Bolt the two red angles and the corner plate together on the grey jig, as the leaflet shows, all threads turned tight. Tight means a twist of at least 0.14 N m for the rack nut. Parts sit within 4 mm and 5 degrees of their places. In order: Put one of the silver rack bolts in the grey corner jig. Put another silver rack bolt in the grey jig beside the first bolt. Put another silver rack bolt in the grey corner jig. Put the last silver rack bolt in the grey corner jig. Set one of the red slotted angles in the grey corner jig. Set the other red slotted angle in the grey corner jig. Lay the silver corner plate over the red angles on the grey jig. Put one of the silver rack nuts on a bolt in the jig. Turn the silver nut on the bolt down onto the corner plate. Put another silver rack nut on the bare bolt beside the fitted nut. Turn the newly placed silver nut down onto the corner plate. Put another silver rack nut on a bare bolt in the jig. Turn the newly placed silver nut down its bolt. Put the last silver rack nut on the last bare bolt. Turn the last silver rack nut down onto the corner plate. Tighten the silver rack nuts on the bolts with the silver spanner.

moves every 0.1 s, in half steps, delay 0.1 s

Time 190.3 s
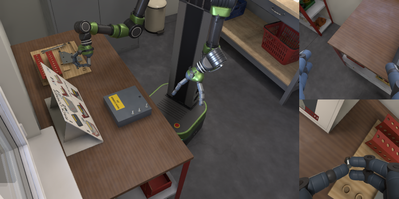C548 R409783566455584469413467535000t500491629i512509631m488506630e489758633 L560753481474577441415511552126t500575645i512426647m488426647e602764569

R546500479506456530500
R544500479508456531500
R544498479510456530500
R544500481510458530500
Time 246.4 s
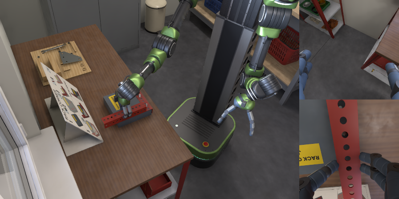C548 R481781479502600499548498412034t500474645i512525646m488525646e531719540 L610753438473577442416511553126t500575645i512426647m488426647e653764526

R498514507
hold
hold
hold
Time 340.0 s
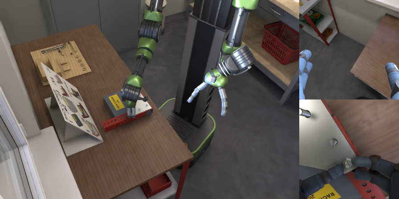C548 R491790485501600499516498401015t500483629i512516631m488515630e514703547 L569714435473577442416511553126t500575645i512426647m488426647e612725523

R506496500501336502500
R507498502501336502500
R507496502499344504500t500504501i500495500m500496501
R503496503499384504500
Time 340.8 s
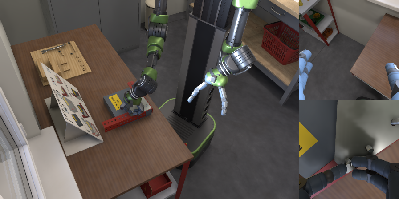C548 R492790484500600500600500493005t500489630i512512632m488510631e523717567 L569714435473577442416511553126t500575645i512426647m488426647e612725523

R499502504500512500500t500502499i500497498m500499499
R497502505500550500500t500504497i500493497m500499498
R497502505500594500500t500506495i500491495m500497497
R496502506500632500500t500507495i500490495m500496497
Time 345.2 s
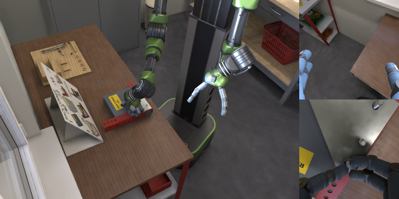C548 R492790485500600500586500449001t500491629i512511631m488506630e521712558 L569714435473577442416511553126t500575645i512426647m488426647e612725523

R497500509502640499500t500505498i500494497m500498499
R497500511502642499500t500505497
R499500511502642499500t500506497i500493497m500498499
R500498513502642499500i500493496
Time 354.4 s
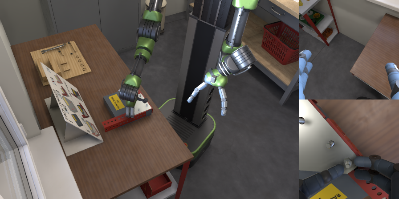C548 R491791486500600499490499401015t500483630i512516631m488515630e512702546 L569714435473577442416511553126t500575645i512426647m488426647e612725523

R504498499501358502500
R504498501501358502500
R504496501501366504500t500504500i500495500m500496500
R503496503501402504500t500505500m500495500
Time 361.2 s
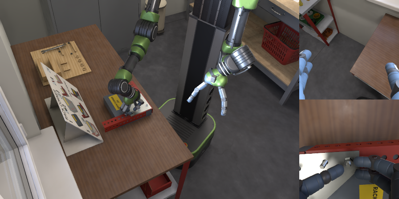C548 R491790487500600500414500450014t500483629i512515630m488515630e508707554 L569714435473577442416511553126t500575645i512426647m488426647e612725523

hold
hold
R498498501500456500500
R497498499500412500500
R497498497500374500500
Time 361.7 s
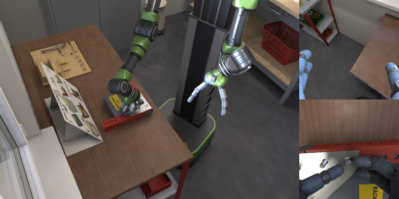C548 R491790488500600500415500447014t500483629i512515630m488515630e508707554 L569714435473577442416511553126t500575645i512426647m488426647e612725523

R499498496500358500500
R499498496500354500500
R501496496500350500500
R501496497503350501500
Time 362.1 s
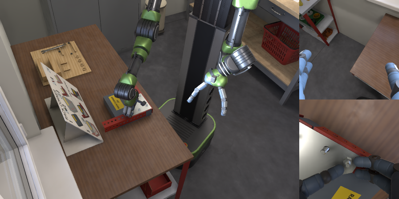C548 R490791486500600499467499406014t500483629i512515630m488515630e510702547 L569714435473577442416511553126t500575645i512426647m488426647e612725523

R504496499503356501500t500504500i500496500m500496500
R503496501503394501500m500495500
Rt500504500i500495500m500495500
Rt500504500i500495500m500495500
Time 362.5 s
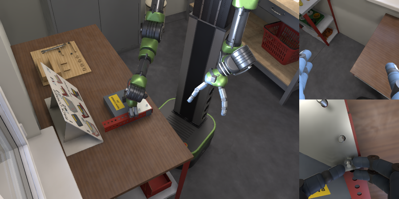C548 R491790485501600499539499408009t500486629i512513630m488513631e516705549 L569714435473577442416511553126t500575645i512426647m488426647e612725523

R501500502500494500500t500504500i500500499m500495500
R499500504t500504500i500501499m500495500
R499500504500510500500t500504501m500496500
R500498506500546500500t500502500m500499500
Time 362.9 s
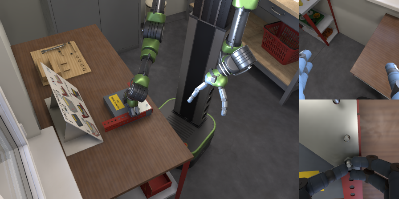C548 R491790485501600500549500413002t500490629i512512630m488507631e517706550 L569714435473577442416511553126t500575645i512426647m488426647e612725523

R500498506500586500500t500501499i500497499m500499499
R501500508500620500500t500503497i500495498m500498498
R499500511500638500500t500505496i500494498m500497497
R502498512502644499500t500504497i500495498m500498498
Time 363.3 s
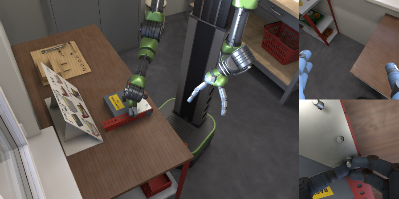C548 R491790486500600499518499402000t500491629i512513630m488505630e514703547 L569714435473577442416511553126t500575645i512426647m488426647e612725523

R504498511502646499500t500505497
R508496510501646497500t500505497i500495498m500498500
R509496510501640497500t500504498i500497499m500499500
R510496505499604498500t500501500i500499500
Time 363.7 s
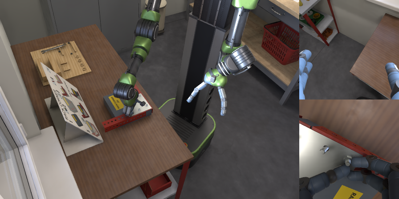C548 R490791487499600500446500416000t500493628i512511630m488503628e509703548 L569714435473577442416511553126t500575645i512426647m488426647e612725523

R509496503499564498500t500498500i500501500m500501499
R508496499t500496501i500503500m500503500
Rt500494501i500505500m500504500
Rt500493501i500505500m500505500
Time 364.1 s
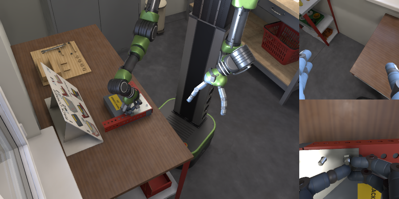C548 R491790488500600501414500448000t500493627i512512630m488504628e508707555 L569714435473577442416511553126t500575645i512426647m488426647e612725523

Rt500493501m500509501
Ri500500501m500508502
Rt500497501m500506502
R499498503500494500500
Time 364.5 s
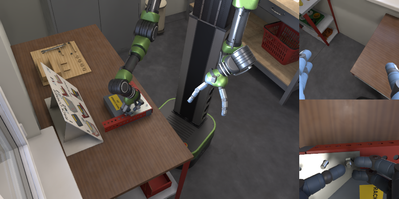C548 R492790487500600500414500449012t500485629i512516630m488512629e508707555 L570714435473577442416511553126t500575645i512426647m488426647e612725523

R496498501500458500500m500502501
R496498499500414500500
R497498497500378500500
R499498496500360500500
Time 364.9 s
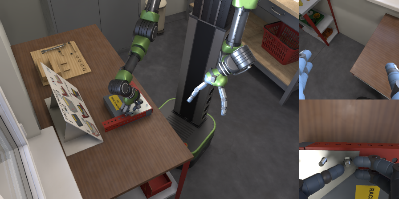C548 R491790487500600500423500437014t500484629i512515631m488515631e508705552 L569714435473577442416511553126t500575645i512426647m488426647e612725523

R501498496500352500500
R501496497500350500500
R501496497501348502500
R504496499503350501500
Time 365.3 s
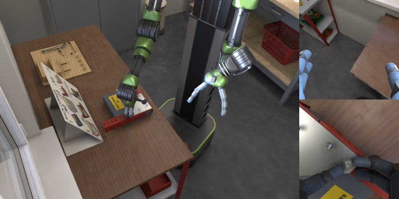C548 R490791486500600499476499403014t500484629i512515631m488516631e511702546 L569714435473577442416511553126t500575645i512426647m488426647e612725523

R504498499503350501500
R504496499503356501500t500504500i500495500m500496500
R503498501501394502500t500505500m500495500
Rt500505500i500495500m500495500
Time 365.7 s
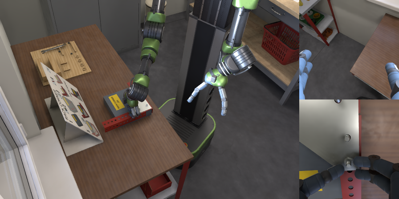C548 R491790485501600499559499420013t500484630i512514631m488515631e518708552 L569714435473577442416511553126t500575645i512426647m488426647e612725523

Rt500505500i500499500m500495500
R499500504501494502500t500505500i500499499m500495500
Rt500505500m500495500
R499498504500510500500t500500499i500498499m500500499
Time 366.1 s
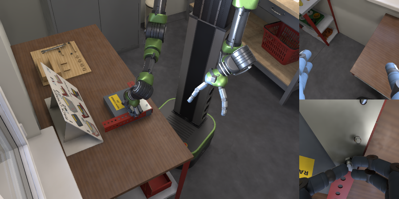C548 R491790485500600500579500438003t500491630i512513632m488509631e520711556 L570714435473577442416511553126t500575645i512426647m488426647e612725523

R499500504500546500500t500503497i500494497m500499498
R498500507500586500500t500505495i500492496m500497497
R496498508500620500500t500507495i500491495m500495497
R497498509500638500500i500492496
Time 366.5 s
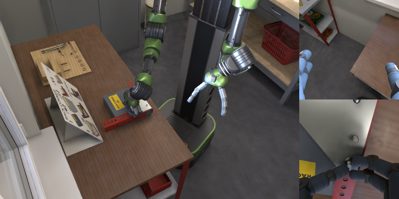C548 R491790485500600500567500426001t500491629i512513631m488506629e519709553 L569714435473577442416511553126t500575645i512426647m488426647e612725523

R497498511502644499500m500498499
R500498513502646499500
R502498512502648499500
R506498513501648497500
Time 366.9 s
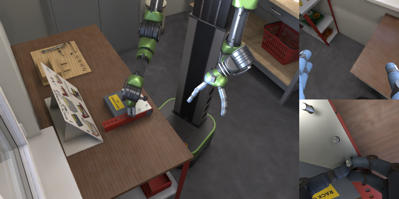C548 R490790486500600499501499400000t500492628i512512631m488503627e513702546 L569714435473577442416511553126t500575645i512426647m488426647e612725523

R510496511501648497500
R511496509501640497500t500504498i500496498
R513496506501606497500t500501500i500499500
R511496503499566498500t500498500i500501500m500501500
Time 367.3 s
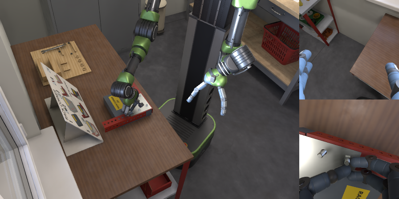C548 R490791488499600500431500427000t500494627i512511630m488503628e508704551 L569714435473577442416511553126t500575645i512426647m488426647e612725523

Rt500496501i500503500m500502500
Rt500494501i500504500m500503500
Rt500493501i500505500m500504500
R501498497t500492501m500508501
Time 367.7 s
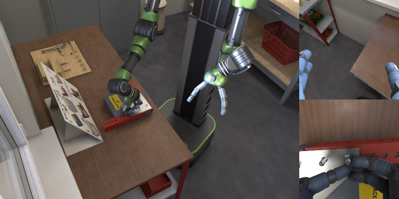C548 R491790488501600500414501450000t500492628i512513630m488505628e508707555 L569714435473577442416511553126t500575645i512426647m488426647e612725523

Rt500494501i500501500m500508502
Rm500507502
R497498503500492500500m500504502
R497498503500458500500
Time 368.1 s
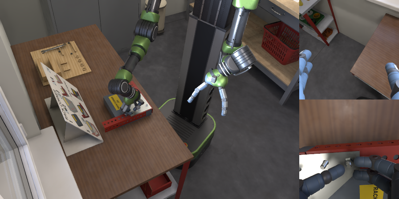C548 R492790487500600500414500450013t500484629i512516630m488513629e508707555 L570714435473577442416511553126t500575645i512426647m488426647e613725523

R497498499500416500500
R497498497500382500500
R499498496500364500500
R501496496500356500500
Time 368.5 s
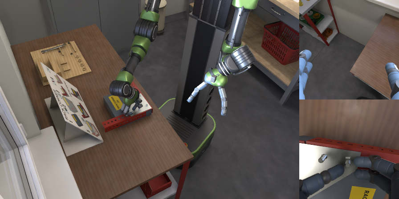C548 R491790487500600499433500425014t500484629i512516630m488515630e508704550 L569714435473577442416511553126t500575645i512426647m488426647e612725523

R501496497500354500500
R501496497500352500500
R502498499501352502500
R504498499501352502500
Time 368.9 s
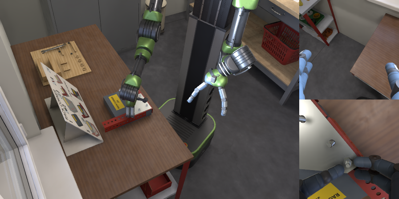C548 R490790486501600499493499400014t500484629i512516630m488515630e513702547 L569714435473577442416511553126t500575645i512426647m488426647e612725523

R506498498501354504500
R506498500501354504500
R506496500501360504500t500503500i500496500m500496500
R503496503501396502500t500504500m500495500
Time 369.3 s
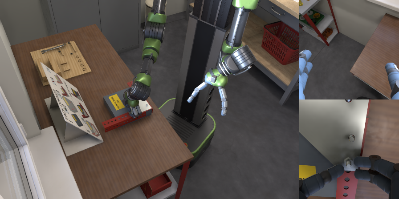C548 R491790485501600499571499430014t500484629i512516630m488515630e519710554 L569714435473577442416511553126t500575645i512426647m488426647e612725523

R501496504501440502500t500504500i500496500
Rt500504500i500496500m500495500
R499500503501494502500t500504500i500501500m500495500
R499500503500502500500t500504501
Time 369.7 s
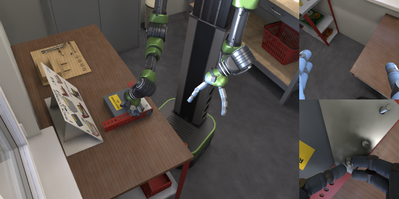C548 R492790485500600500594499467006t500488629i512513631m488510630e522715562 L570714435473577442416511553126t500575645i512426647m488426647e612725523

R499500503500510500500t500504500m500496500
R499498504500546500500i500499500m500499500
R497498505500584500500t500502498i500497499m500499499
R496498506500618500500t500503497i500495498m500498498
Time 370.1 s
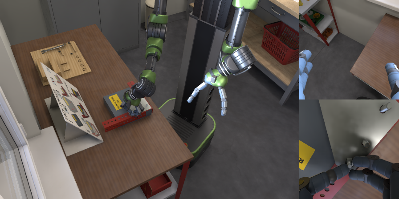C548 R491790485500600500593500462001t500492630i512514631m488506630e522714561 L569714435473577442416511553126t500575645i512426647m488426647e612725523

R494500508500634500500
R497498511502642499500t500504497
R498498513502644499500t500505497i500496498m500498499
R501496515502644499500t500505497i500495498
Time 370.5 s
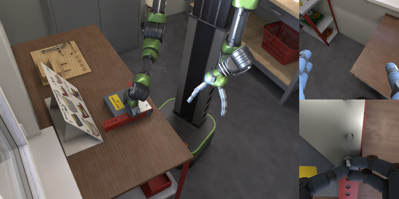C548 R490790485500600499552499414000t500492629i512512630m488504629e517707551 L569714435473577442416511553126t500575645i512426647m488426647e612725523

R505496515501644497500t500506497m500498499
R507496515501644497500t500505497m500498499
R511496513501644497500t500506497i500494498m500497499
R512496511501644497500t500505497m500496499
